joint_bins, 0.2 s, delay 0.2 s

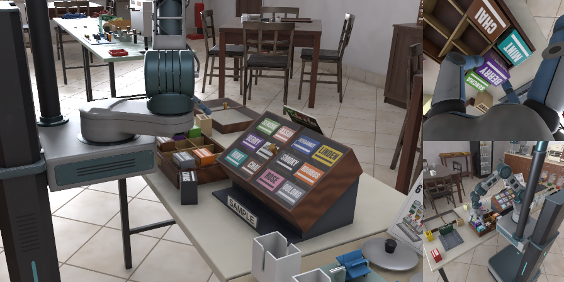R joints 41 -109 35 102 0 44 -23, 334 263 103, 0 -2 -100, -1 100 -2, 59, tips 0 -40 158, 126 0 136, 0 39 157, -126 0 136. Torso joints 586. Base. Camera -166 -1065 594, 40 84 -37, 90 -43 1

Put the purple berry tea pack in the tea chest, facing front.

128 128 130 129 128 126 128 71 128 128 128 128 128 128 128 128 128 128 128 128 128 128 128 128
